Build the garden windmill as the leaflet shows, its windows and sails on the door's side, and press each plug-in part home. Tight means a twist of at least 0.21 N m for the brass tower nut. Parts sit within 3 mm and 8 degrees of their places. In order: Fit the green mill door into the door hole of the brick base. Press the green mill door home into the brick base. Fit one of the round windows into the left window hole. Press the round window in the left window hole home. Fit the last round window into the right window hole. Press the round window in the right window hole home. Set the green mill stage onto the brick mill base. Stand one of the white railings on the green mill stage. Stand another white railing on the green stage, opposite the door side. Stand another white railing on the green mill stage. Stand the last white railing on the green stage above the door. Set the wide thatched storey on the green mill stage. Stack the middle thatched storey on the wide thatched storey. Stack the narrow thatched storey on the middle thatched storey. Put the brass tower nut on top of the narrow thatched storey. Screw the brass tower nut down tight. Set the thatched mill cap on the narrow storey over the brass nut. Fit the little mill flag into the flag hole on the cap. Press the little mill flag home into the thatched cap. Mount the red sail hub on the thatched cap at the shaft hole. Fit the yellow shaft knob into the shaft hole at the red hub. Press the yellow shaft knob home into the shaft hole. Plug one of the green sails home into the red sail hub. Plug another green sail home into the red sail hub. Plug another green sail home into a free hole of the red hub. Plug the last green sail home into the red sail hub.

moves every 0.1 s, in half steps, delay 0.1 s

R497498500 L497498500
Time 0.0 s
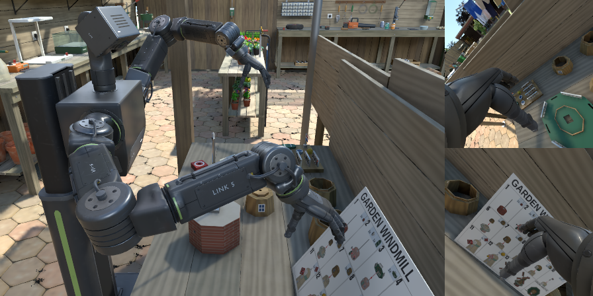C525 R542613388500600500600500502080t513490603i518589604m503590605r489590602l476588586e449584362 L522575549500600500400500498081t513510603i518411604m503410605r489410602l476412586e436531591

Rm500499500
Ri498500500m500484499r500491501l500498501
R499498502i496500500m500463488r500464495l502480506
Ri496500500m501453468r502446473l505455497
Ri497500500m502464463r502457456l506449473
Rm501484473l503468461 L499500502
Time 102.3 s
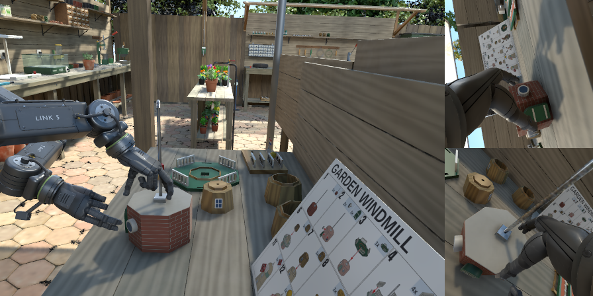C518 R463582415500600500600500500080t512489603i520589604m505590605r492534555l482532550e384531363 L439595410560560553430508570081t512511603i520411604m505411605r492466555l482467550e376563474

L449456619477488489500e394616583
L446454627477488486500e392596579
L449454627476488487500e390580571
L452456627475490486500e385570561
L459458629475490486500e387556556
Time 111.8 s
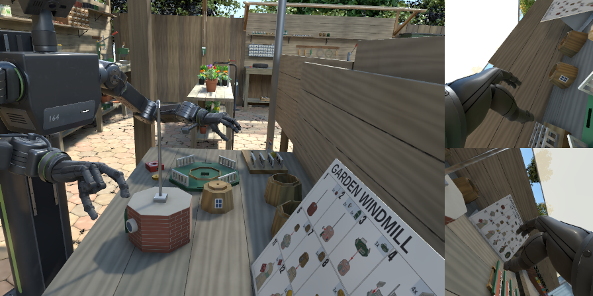C518 R453571385556571457580441505060t513504604i520575606m505579605r492534555l482532550e345532369 L514575527575565488455564562060t512495605i520424605m505421605r492466555l482467550e420572599

R501494634493458535500t500514500i500489500m500488500 L496528521534560492500t500487500i500513500m500512500
R504500634491460534500t500512500i500489500m500488500e578484496 L497526520534562492500t500492500i500512500m500512500
R508506633493464533500t500503500i500495500m500488500 L496526521534562492500i500505500m500512500
R513510632494468528500t500502500i500494500m500495500 L496524527533560490500t500497500i500505500m500505500
R515516632494470525500t500499500i500498500m500498500 L494524531535560490500t500497500m500504500
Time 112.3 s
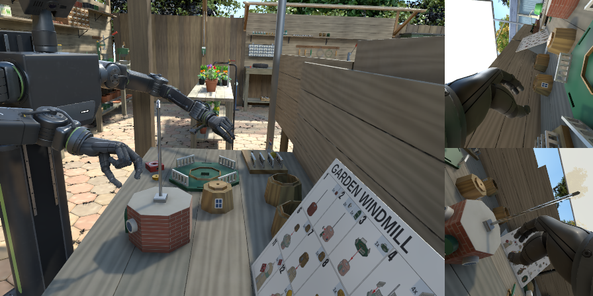C518 R454571413547582467587463532029t512519604i520561606m505560605r492534555l482532550e356529368 L514581529571564471493548588031t512483605i520439605m505440605r492466555l482467550e428543610

R518522632496474521500t500505499i500496499m500499499 L491526531537560492500t500499500i500501500m500501500
R521526632497478520500t500501500i500498500m500498500e641498540 L493530527538562493500t501496499i500502499m500504499
R524530629496480518500t500503500i500497500m500498500e641500551 L493532524538562493500t500498500i500501500m500501500
R525532627497480517500t501508498i499495499m500495499r500500498l500501499e634504561 L496532521537560494500t500495499i500503499m500502499
R527534626497482517500t500502500i500499500m500499500r499500500l501500500e629508572 L496530521535560493500t501491498i499505499m500504499r500500498l501500498
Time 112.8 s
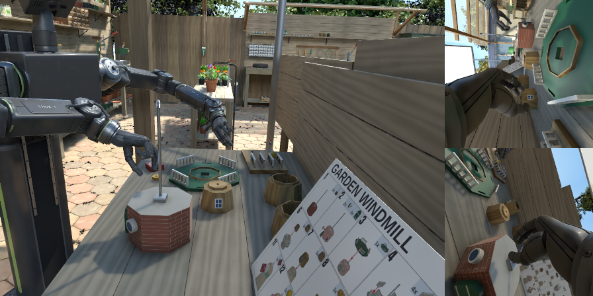C518 R458577440539588472585478548023t512521604i520556605m505558605r492534555l482532550e384528374 L513587535560569459535523591024t513479604i520443605m505443605r492466555l482467550e434538607

R525534627497482514500t500498500i500502500r500500501l500500501e620512581 L494526520535560493500t500501500i500499500m500499500r500501500l501500500
R527532629497482514500r500500501l500500501e613512591 L494522517531554492500t500503501m500498501
R527534629497482514500e603514598 L496516513527544493500r500500501l500500501
R527534626499482516500e592516603 L496510507516528496500
R527534626497482514500e582514605 L497504503510514499500
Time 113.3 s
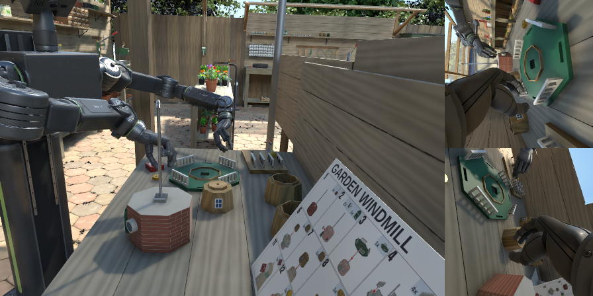C518 R464584467532591474580489559023t513521604i520557605m505557605r492534555l482533550e410530391 L512593539547576454568502573023t513478604i520443605m505442605r492466555l482467550e441544601

R527532626497482514500
R525532624497482514500
R523528610499484513500
R518524589500488511500
R511514554500492506500
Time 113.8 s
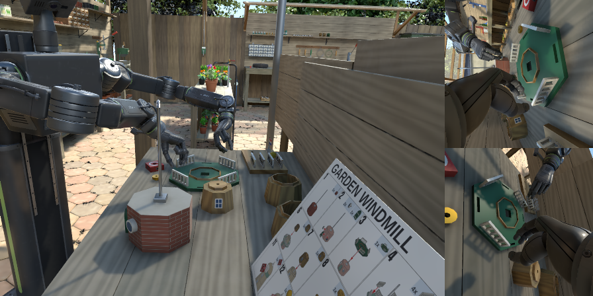C518 R470592493525593475573499569023t513521604i520557605m505557605r492534555l482533550e425534413 L512593539545577455571500571024t513479605i520442605m505442605r492466555l482467550e443544600

R504506524
hold
hold
hold
hold
hold
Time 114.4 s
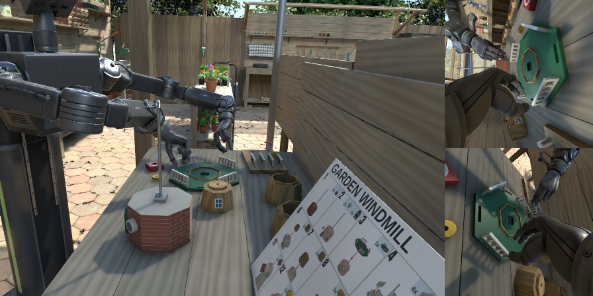C518 R471593498524594475571500570023t513521604i520557605m505557605r492534555l482533550e427535420 L512593539545577455571500571024t513479605i520442605m505442605r492466555l482467550e443544600

L496498499
L494496497
R497498497 L492494494
hold
L494496497
hold
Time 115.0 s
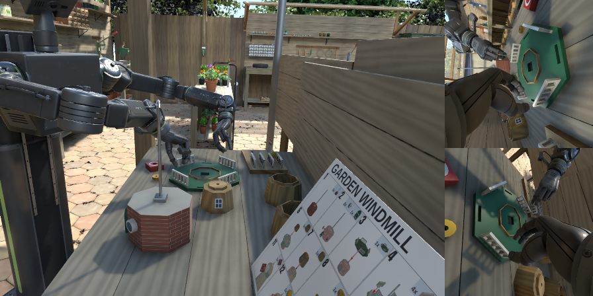C518 R471593498524594475571500570023t513521604i520557605m505557605r492534555l482533550e427535419 L511593539545577455571500571024t513479605i520442605m505442605r492466555l482467550e442544600

hold
R499522499 L497520500
R499544499e497526503 L497542500499500499500
R496562499e497534508 L497560500
R497560500e496534507 L499562499
R496544499e497524506 L499544499
